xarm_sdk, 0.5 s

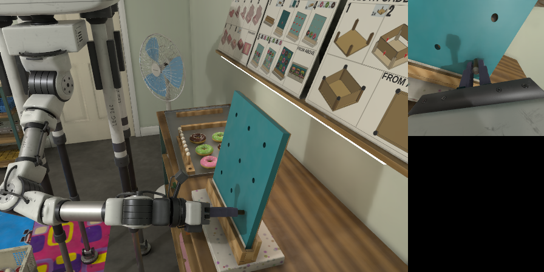R 677 476 937, -7 97 -22, 81 18 55, 13. Base. Camera 1241 321 1430, -89 15 -44, 17 98 -2
arm.set_servo_cartesian([676.9, 475.7, 936.7, 111.7, -53.6, 166.2])
arm.set_gripper_position(100)
base.move(0.0, 0.0, 0.0)

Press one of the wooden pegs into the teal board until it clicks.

arm.set_servo_cartesian([676.7, 475.4, 936.6, 111.8, -53.7, 166.3])
arm.set_gripper_position(190)
base.move(0.0, -0.1, 0.0)
